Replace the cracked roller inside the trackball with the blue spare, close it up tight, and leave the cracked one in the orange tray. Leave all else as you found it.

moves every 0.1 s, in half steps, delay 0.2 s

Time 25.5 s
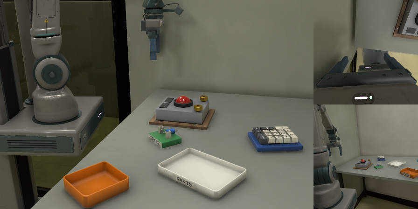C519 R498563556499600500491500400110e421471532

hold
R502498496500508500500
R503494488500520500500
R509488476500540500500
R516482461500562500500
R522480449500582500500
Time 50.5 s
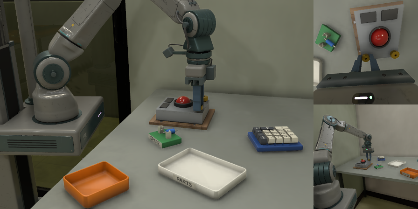C519 R528586481500600500524500597023e476495544

R502500498498392500500
R502500498498392500500
R502500498498392498500
R502500498498392498500
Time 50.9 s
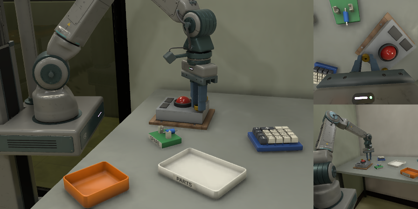C519 R528586481500600501446499584023e471490537

R502498498498392498500
R502498498498392498500
R502498498498392498500
R502498498498394498500
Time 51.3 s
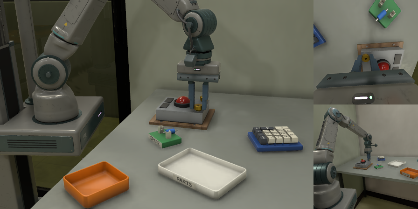C519 R528586481499600501402499518023e467487530

R502498498498394498500
R502498498500392498500
R502498498500392498500
R502498498500392498500
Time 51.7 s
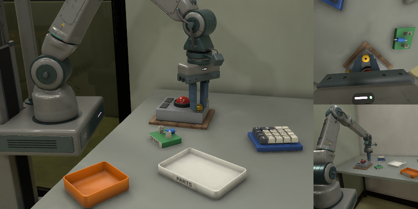C519 R528586482499600500419499441023e464485525

R502498498500392498500
R502498498500392498500e489498485
R502498498500392498500
R502498498500392498500
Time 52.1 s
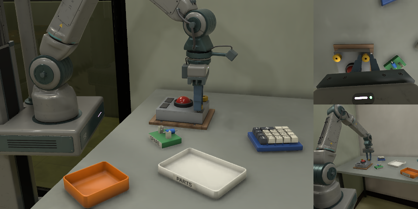C519 R528586482499600500478500403023e462484520

R502498500500392498500
R502498500500392500500
R502498500500392500500
R502498500500392498500
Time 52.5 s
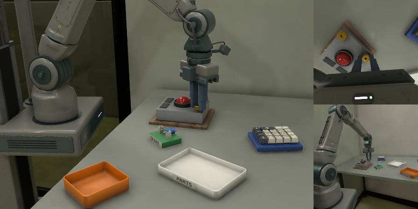C519 R528586482499600500564501423023e460484516

R502498500498392498500
R502498500498392500500
R502498500500392500500
R502498500500392500500
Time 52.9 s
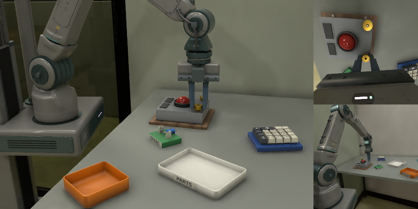C519 R529586482500600500600500494023e458483511

R502498500498394500500
R502498500498394500500
R502496500500412500500
R502494500500444500500
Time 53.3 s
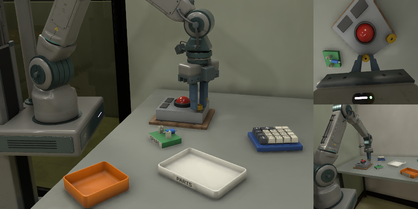C519 R529586482500600500573500568023e456483507

R502492500498472500500
hold
hold
hold
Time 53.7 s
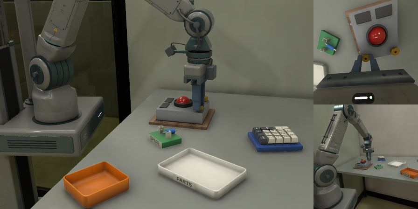C519 R529585482499600500543500590023e455484504

R502494500500502498512
hold
hold
hold
R498500500500514500500
